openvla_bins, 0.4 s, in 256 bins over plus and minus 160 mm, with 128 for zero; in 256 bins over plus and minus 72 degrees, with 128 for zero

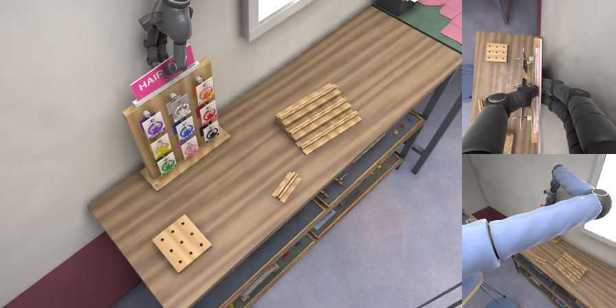R -162 -208 965, -26 64 72, -64 -67 37, 0, tips 0 -11 176, 15 8 178, -15 9 177. Base. Camera 1069, -5 -55 -83

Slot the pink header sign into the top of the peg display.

129 130 134 124 124 130 0 128 128 128 128 128 128 128 128 128 128 128 128
